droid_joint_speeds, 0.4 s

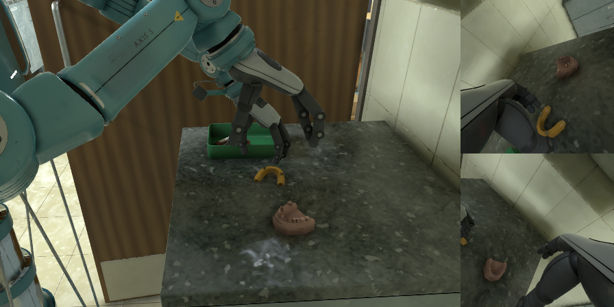R joints 49 14 -45 91 17 -88 43, 559 -97 209, 0 0 -100, 100 0 0, 96, tips 15 -12 123, 21 106 124, 4 106 125. L joints 59 25 -80 67 52 -38 18, 572 117 62, 0 0 -100, -86 51 0, 60, tips 15 -9 125, 21 -85 126, 4 -84 125. Torso joints 446. Camera 473 -595 461, 4 87 -49, 100 -5 -1

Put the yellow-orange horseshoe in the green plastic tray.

[0.00, 0.00, 0.00, 0.00, 0.00, 0.00, 0.00, 0.00, 0.000, 0.000, 0.000, 0.000, 0.000, 0.000, 0.000, 0.000, 0.000, -0.04, -0.04, 0.00, -0.10, 0.01, 0.06, -0.05, 0.56, 0.000, -0.029, 0.000, 0.000, 0.028, 0.000, 0.000, 0.028, 0.000, 0.000]
